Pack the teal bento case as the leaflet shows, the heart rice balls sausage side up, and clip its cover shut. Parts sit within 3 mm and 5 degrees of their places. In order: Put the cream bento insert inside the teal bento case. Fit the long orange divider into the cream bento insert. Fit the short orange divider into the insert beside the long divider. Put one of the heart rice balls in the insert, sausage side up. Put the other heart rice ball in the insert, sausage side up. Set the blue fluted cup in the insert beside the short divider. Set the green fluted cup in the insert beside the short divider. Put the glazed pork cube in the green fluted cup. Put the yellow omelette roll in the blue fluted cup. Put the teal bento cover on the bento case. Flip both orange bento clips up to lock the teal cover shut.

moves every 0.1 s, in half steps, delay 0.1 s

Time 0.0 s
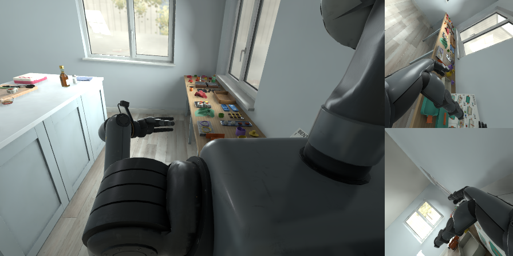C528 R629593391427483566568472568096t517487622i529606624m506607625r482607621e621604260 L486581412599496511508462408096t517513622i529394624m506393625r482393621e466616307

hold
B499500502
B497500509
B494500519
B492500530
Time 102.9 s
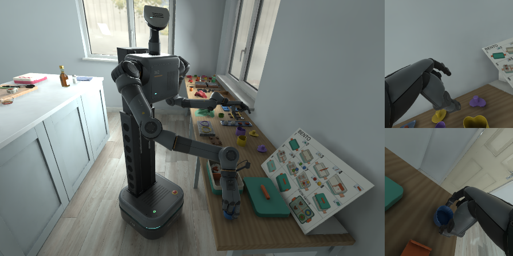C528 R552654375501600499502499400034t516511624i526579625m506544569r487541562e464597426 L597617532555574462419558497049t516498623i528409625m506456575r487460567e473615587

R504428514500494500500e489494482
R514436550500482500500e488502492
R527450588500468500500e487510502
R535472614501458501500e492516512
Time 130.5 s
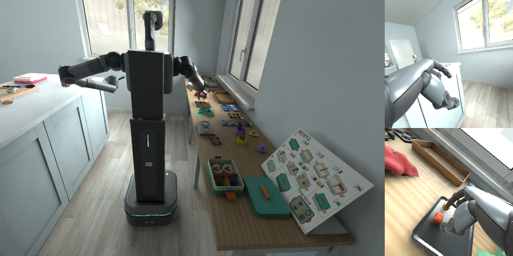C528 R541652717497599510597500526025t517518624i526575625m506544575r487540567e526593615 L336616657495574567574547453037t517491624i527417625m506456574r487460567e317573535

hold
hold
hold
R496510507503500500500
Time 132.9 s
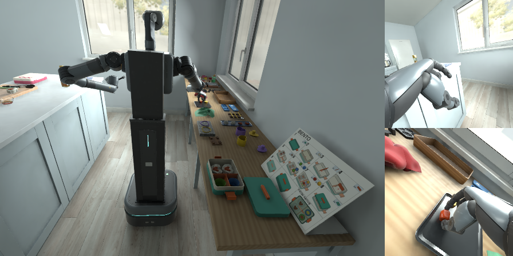C528 R540660719497599511597500526014t517524623i525566625m506544573r487540565e521593617 L336616657495574567574547453037t517491624i527417625m506456574r487460567e317573535

hold
R499478501
R500454500
R502436494e535488488
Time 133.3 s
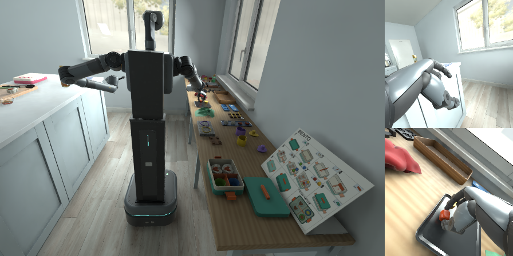C528 R540656719497599512597500526014t517525623i525566625m506544572r487540565e522593617 L335616657495574567574547453037t517491624i527417625m506456574r487460567e317573535

R505430483500502500500e544490480
R514432451500506500500i500498500e557500457
R525440418500508500500e569508431
R533456396499510501500e571510413
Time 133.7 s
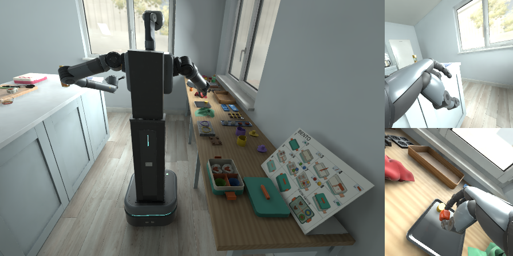C528 R541644714498599512597499524014t517525623i525566625m506544572r487540565e531592612 L335617657495574567574547453037t517491624i527417625m506456574r487460567e317573535

R537472383499512501500e565510405
R535480379497514500500e556506400
R535480379499512499500e549500399
R533482387500512500500e541496403
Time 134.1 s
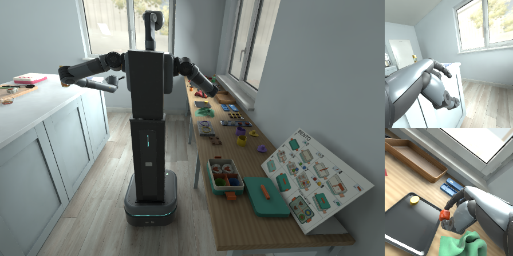C528 R549636690498599512599500516014t517525623i525566625m506544572r487540565e546594591 L336616657495574567574547453037t517491624i527417625m506456574r487460567e317573535

R529484398499512501500e530492412
R523488422497508500500e520492432
R518494446497506500500e513492455
R508500473
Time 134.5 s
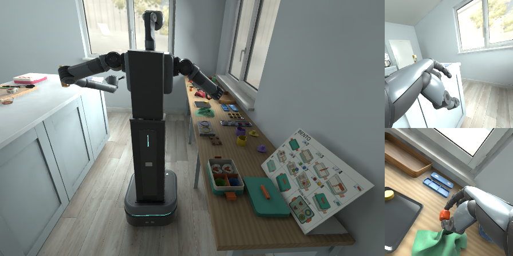C528 R555632668499599512600499509014t517525623i525566625m506544572r487540565e553592573 L336616657495574567574547453037t517491624i527417625m506456574r487460567e317572535

R504500490
R501500499
hold
hold
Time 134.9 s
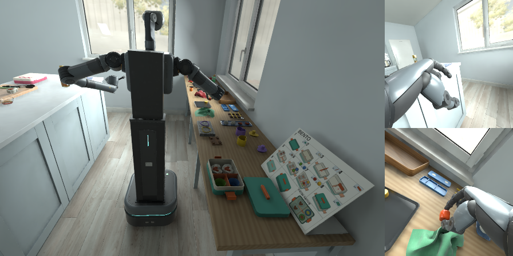C528 R556632665499599512600500507014t517525623i525566625m506544572r487540565e554592569 L335616657495574567574547453037t517491624i527417625m506456574r487460567e317573535

hold
B500500498
B500500493
B500500486
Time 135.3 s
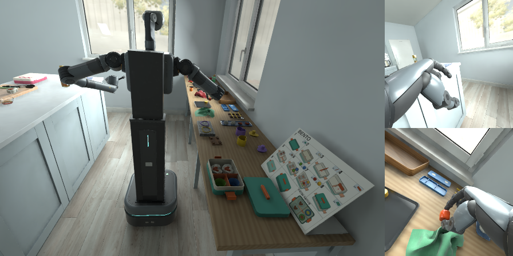C528 R556632665499599512600500507014t517525623i525566625m506544572r487540565e554592570 L336616657495574567574547452037t517491624i527417625m506456574r487460567e317573535

B500500479
R501500499 B500500472
B500500466
R501500499 L501500501 B500500459
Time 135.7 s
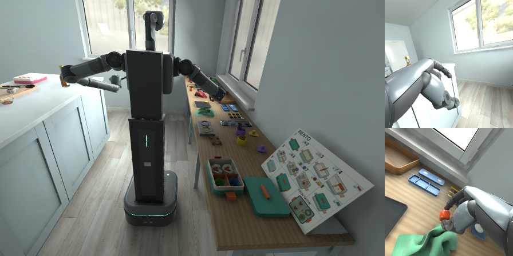C528 R563632659500599512600500502014t517525623i525566625m506544572r487540565e555592563 L342616662499574567571547449037t517491624i527417625m506456574r487460567e317573542

R501500499 B500500454
R501500499 B500500448
B500500443
R501500499 B500500438
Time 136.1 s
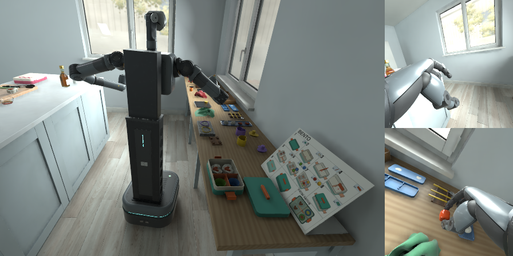C528 R579632638502599511599500486014t517525623i525566625m506544572r487540565e557592547 L362617677509574566562547438037t517491624i527417625m506456574r487460567e318573559

B500500433
R501500499500502500500 L503500500 B500500429
B500500426
B500500422
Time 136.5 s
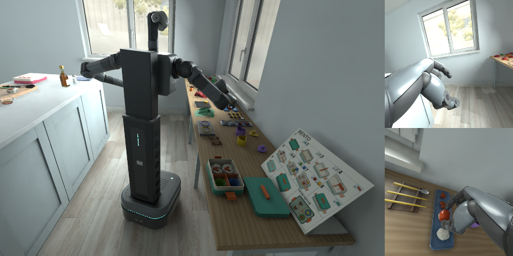C528 R596632607504599511594500466014t517525623i525566625m506544572r487540565e556592524 L391617689523574563549547427037t517491624i527417625m506456574r487460567e324573583

B500500419
B500500416
B500500415
B500500414
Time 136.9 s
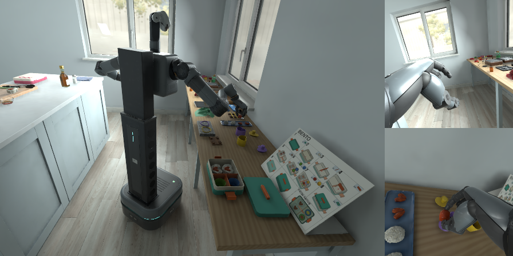C528 R607632568507599510583500444014t517525623i525566625m506544572r487540565e548592497 L428617697537574556530547417037t517491624i527417625m506456574r487460567e337573609

B500500414
B500500414
B500500414
B500500416
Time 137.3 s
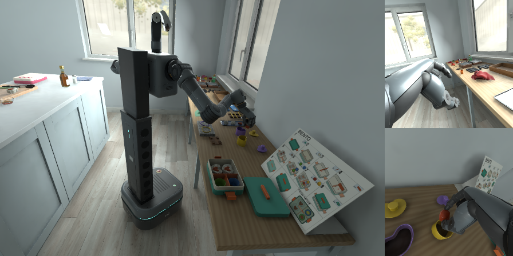C528 R609632525509599508566500425014t517525623i525566625m506544572r487540565e533592471 L468617695550574544507547412037t517491624i527417625m506456574r487460567e357573633

B500500418
B500500421
B500500423
B500500427
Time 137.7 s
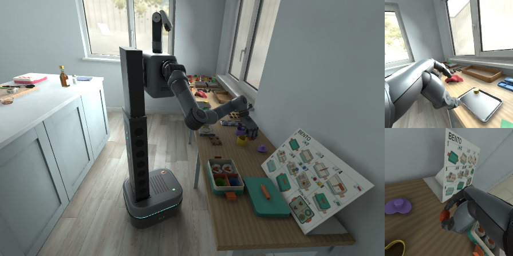C528 R601632489510599506548500412014t517525623i525566625m506544572r487540565e513592451 L500617685558574533489547413037t517491624i527417625m506456574r487460567e382573651

B500500431
B500500435
B500500440
L499500501 B500500445
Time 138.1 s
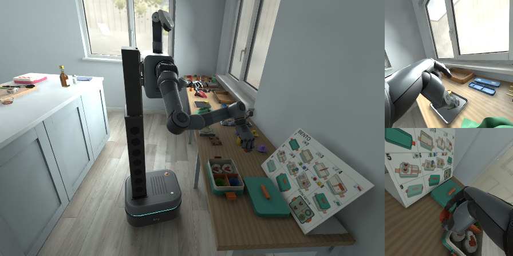C528 R586632456511599503529500404014t517525623i525566625m506544572r487540565e492592438 L529617669564574520471547417037t517491624i527417625m506456574r487460567e406573661

B500500451
R500500503 B500500457
L499500501 B500500463
B500500470
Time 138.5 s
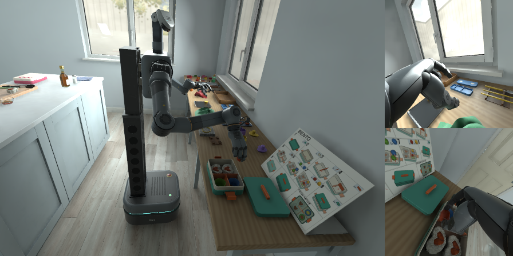C528 R572632435512599502514500401014t517525623i525566625m506544572r487540565e476592431 L547617655566574510458547422037t517491624i527417625m506456574r487460567e425573664

B500500477
R501498501 L499498501 B500500483
L497500503 B500500489
R501500501500498500500
